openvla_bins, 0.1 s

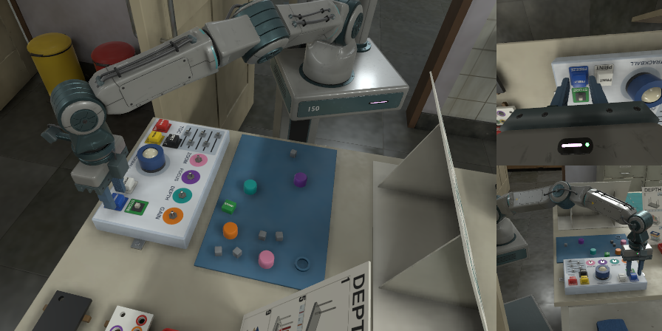R -272 60 739, -1 68 73, 21 -71 67, 34. Camera 645, 1 -68 -73

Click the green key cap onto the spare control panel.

140 124 125 128 118 118 79
